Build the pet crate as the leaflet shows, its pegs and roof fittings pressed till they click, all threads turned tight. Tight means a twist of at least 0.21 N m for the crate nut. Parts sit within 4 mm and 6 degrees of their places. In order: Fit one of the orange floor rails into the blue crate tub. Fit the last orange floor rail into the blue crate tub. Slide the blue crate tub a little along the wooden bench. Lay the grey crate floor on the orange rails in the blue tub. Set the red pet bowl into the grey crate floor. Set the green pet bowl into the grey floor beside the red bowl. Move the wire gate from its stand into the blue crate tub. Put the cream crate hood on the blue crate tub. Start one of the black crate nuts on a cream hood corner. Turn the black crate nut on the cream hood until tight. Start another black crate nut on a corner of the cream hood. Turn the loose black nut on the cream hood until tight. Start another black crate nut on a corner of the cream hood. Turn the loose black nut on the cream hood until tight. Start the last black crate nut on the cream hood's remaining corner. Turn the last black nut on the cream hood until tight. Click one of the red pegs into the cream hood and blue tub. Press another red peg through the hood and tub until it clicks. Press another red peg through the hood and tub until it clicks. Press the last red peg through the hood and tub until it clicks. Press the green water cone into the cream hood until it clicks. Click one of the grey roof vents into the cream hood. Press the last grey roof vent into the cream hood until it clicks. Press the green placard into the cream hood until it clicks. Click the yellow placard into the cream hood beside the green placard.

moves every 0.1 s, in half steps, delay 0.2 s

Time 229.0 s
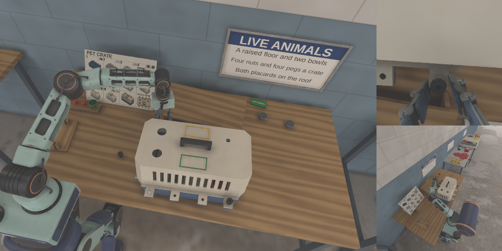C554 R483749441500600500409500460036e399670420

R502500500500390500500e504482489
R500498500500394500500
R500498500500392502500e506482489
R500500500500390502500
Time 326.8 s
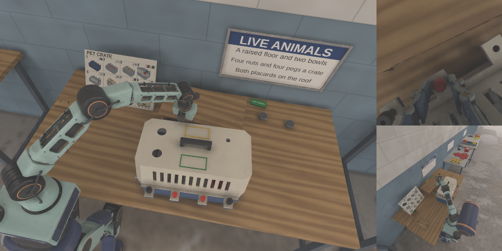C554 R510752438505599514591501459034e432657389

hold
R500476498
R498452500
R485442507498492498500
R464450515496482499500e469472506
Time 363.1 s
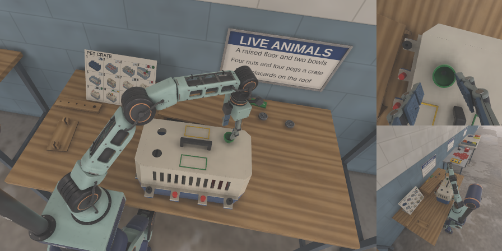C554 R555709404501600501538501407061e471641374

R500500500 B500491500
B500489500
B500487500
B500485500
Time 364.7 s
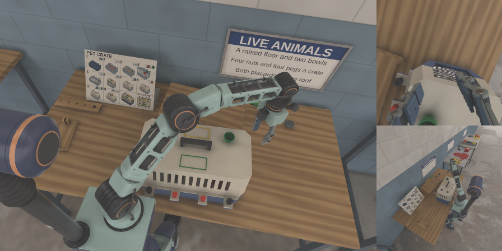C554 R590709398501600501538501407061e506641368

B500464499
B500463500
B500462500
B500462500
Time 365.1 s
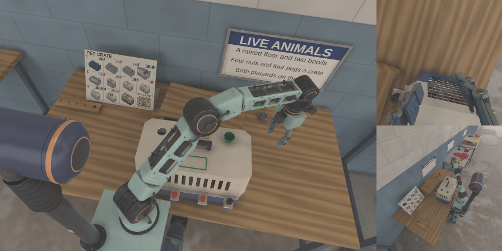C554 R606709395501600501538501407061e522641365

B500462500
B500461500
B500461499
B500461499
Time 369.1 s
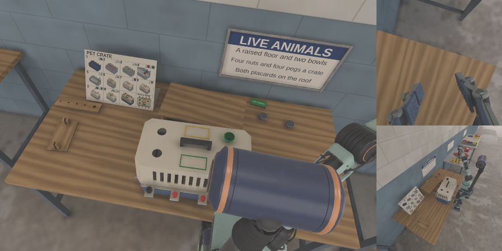C554 R710712379501600502540502408061e627641347

R460546575506482497500
R460550577506482497503
R458550579505482495500
R458548579505482495505
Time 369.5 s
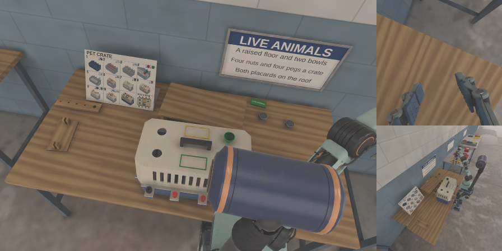C554 R702721395503600506551504414061e622640352

R458548579506480497500
R460548579506480497500
R458548579507482495500
R457548580507482495505
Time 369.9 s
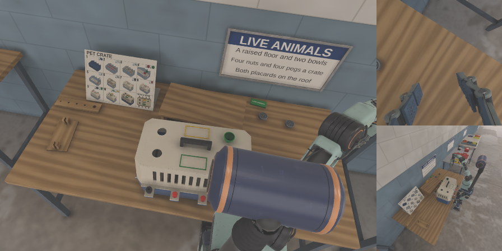C554 R693732413504599510563505423066e618643358

R458548579505482495500
R458550579505482495500
R460548579507482495500
R458546579507482495503
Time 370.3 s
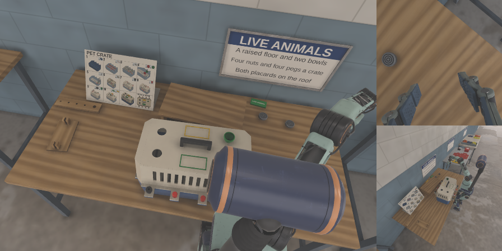C554 R683743430507599515574505433071e615648365

R458548579505482493500
R458550579505482493500
R458548577505482493500
R460548579507482493500
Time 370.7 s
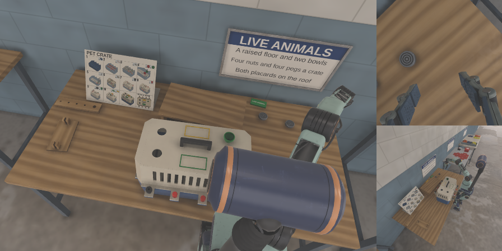C554 R674754448509598519583504444074e613655373

R460546577507482495500
R464542568505484495500
R473532552503488495500
R479522537503492495500
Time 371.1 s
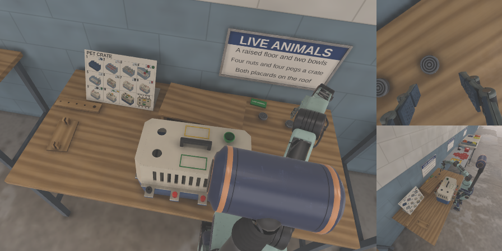C554 R665764464510597524589502455074e610666380

R491510518
R497502505502498500500
hold
hold
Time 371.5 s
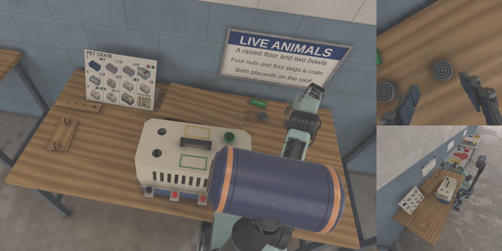C554 R663767469511596526591500459074e609669382

R505518503
R512538508
R516558511
R516564511500502500500
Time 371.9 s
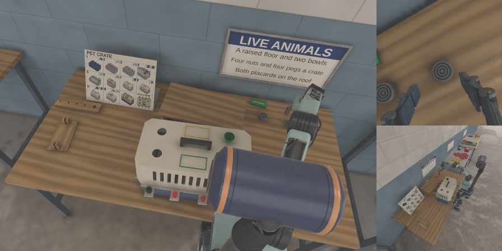C554 R664771470511596526591500459074e611673383

R513562512
R509554513
R504540511
R503526507
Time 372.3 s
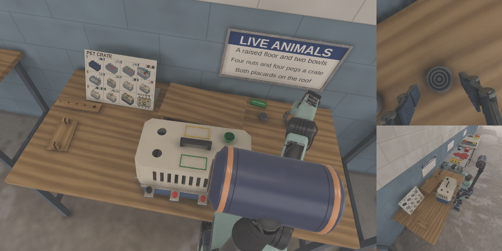C554 R666785472511596525591501458074e614686386

R503512504
hold
hold
hold
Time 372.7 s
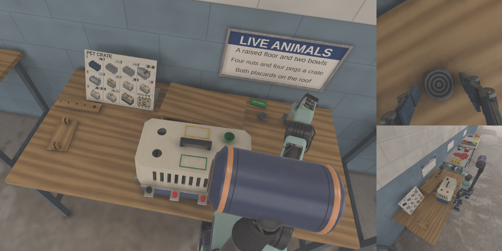C554 R667788473511596525591501458074e615690386

hold
R500500500500500500468
hold
hold
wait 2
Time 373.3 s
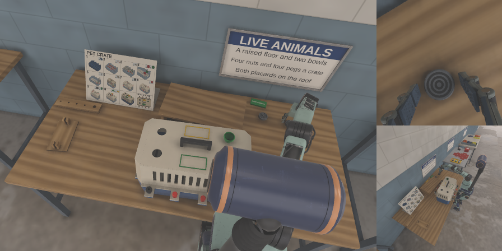C554 R667788473511596526591501458063e615690386

hold
hold
hold
hold
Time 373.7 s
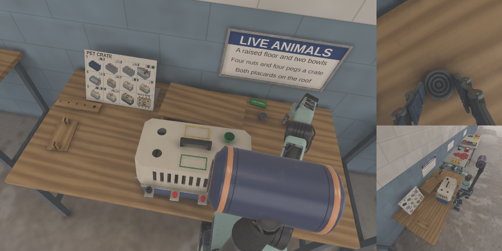C554 R667788473511596526591501458052e615690386

hold
R498476500
R491450498
R472430491e471430498
R448430484e454412495
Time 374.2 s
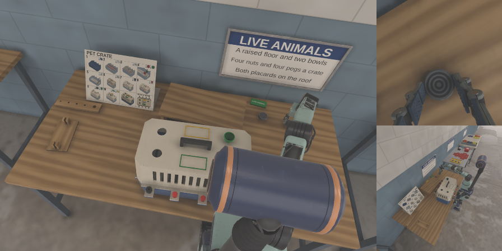C554 R667785474511596526591501458051e614685386

R431430479e444404486
R422434475e442410483
R418440475498498502500e442420477
R413446474498496502500
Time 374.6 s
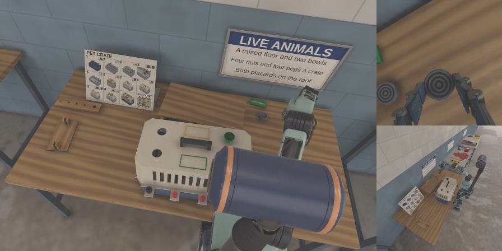C554 R655769470512596526591501458051e602664382

R411448473496492501500
R409450473496486501500
R409452473496482501500
R409452473496482501500
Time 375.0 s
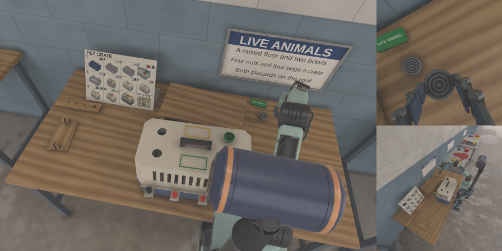C554 R635757464510596526593501462051e590648375

R410454475496482501500
R409454473498482500500
R409454471498482500500
R407454471498482500500
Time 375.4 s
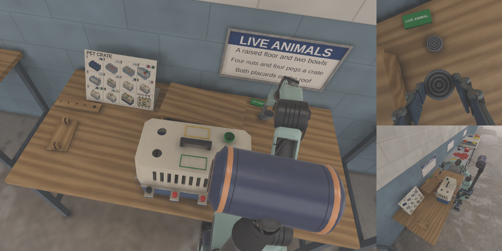C554 R615747458506596525597500476051e581637366

R409456475496482501500
R409456473496482503500
R409454471498482502500
R409454471500482500500
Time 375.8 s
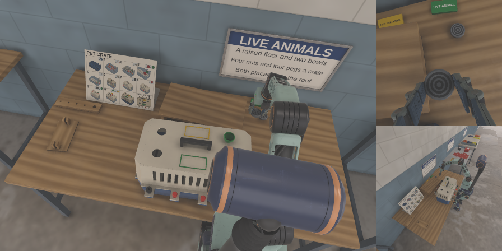C554 R595737451503597525599500489051e575629356

R407456471498482500500
R407456473498482500500
R409456473498482500500
R407456471500482502500
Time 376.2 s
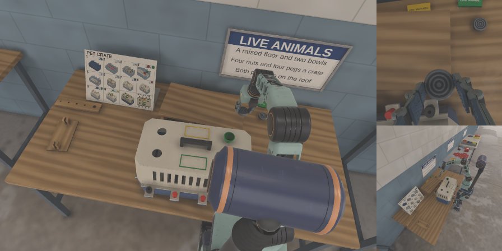C554 R574727445499597525600500503051e570624346

R407458471500482502500
R406460469500482502500
R406464469500482500500
R406466467500482500500
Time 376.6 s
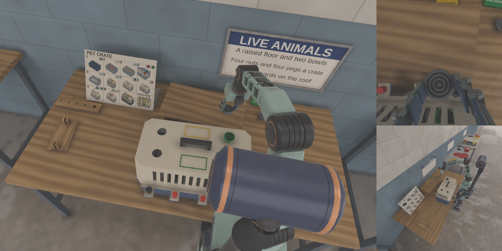C554 R554717438495597525599501517051e567620338

R406468467500484502500
R406472465500484502500
R403480462500482502500
R403486460500482500500
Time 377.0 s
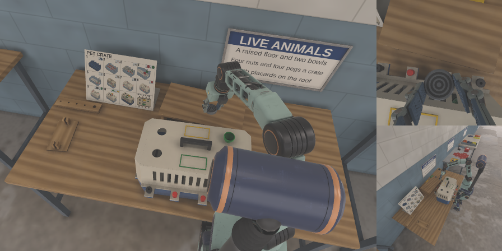C554 R533709431492597524596501530051e565619333

R404492460500482500500
R404498460502482502500
R404504456502482502500
R403510454502482502500
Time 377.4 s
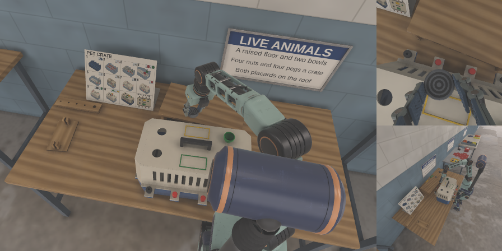C554 R511707422489597523590500543051e561619331

R412512458500484502500
R423512462500484502500
R442510473502488502500e479504496
R462506483502494502500
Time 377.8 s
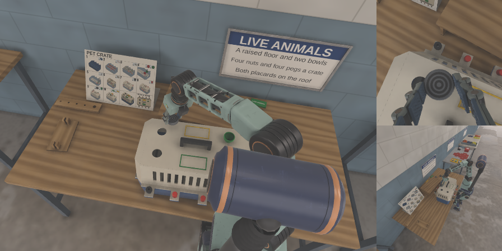C554 R491709412485596523584500554051e556620331

R482502489
hold
hold
hold
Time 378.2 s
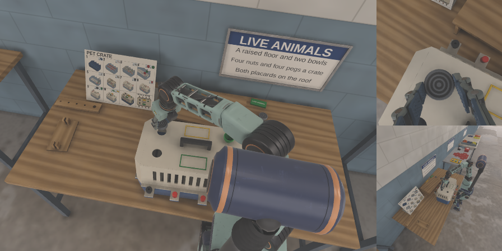C554 R484710409484596524582500557051e554621330

hold
hold
R500500502
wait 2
R500500500500498500500
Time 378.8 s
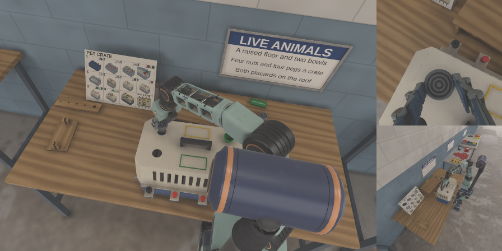C554 R484710409484596523582500557051e554621330

hold
hold
R500520498
R500540498498500500500
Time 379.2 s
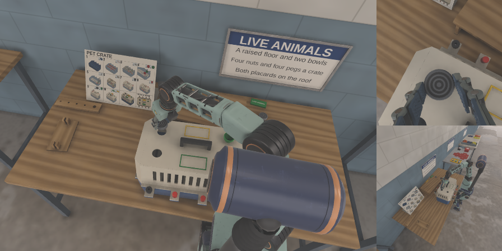C554 R484710409483596523581500558051e554621331

R500544498
R500536498
R500530498
R500526498
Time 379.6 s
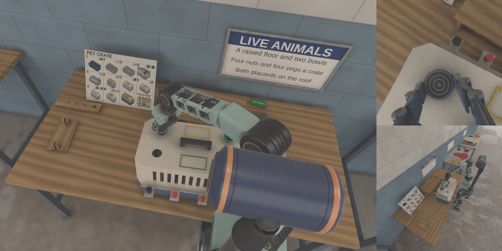C554 R484718409483596522581501558051e552622332

hold
R500506500
hold
hold
R502516498498500498500
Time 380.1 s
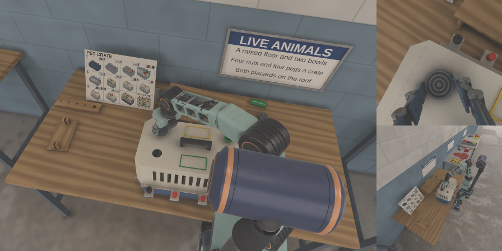C554 R484721408483596523581501558051e552622333

R502524498
R503534495
R503542495495500497500
R503542495
hold
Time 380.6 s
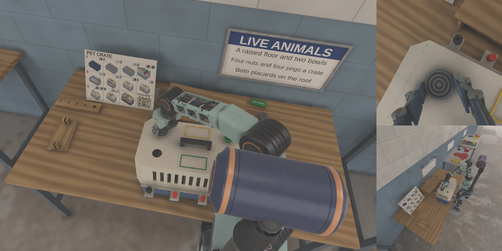C554 R484721408482596524581501558052e552622333

hold
R503530495
R502518498495500497500
R500508498
R500498500498500498500
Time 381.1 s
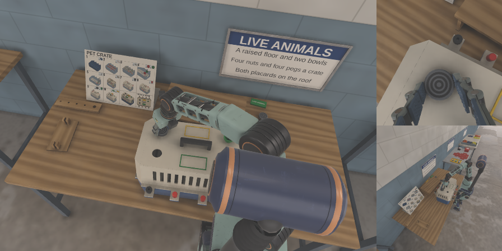C554 R484721408483596523581501558051e552622333

R500496500
hold
hold
R500496500498500498515
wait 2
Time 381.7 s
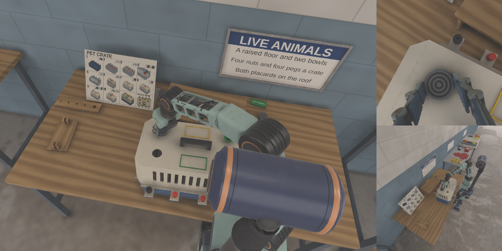C554 R484721408483596523581501558051e552622333

R500500498500500500500
hold
hold
hold
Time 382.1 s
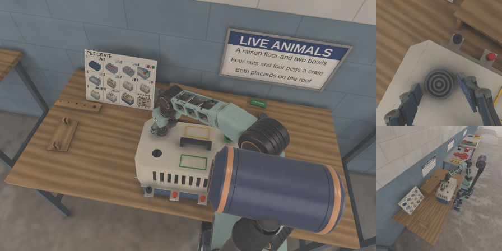C554 R484721408484596522581501558067e552622333

hold
R500480502
R505458503
R525452513
R548460527500502500500
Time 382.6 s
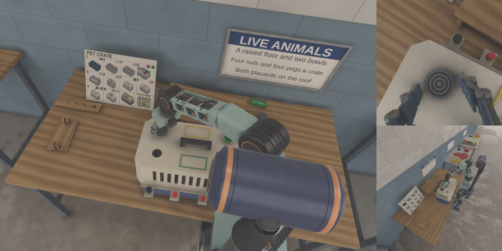C554 R484718409484596522581501558067e553621332

R571474541498510500500
R587490548498516498500
R596500553498520498500
R600506552498522498500
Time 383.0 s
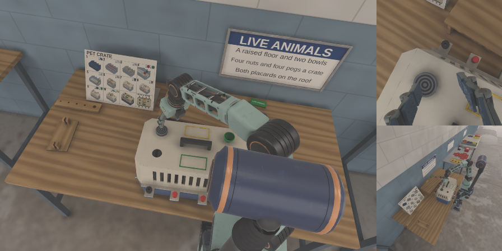C554 R496710415484596522584501554067e558620332

R599512550498522498500
R595514549498522498503
R595516549498522498500
R597518548500522498500
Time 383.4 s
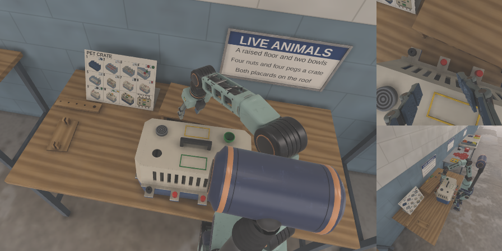C554 R518712427489597523592501540067e562620335

R597524546500522498500
R592530545500522498500
R590538544500522498500
R590544542500522500500e503516536
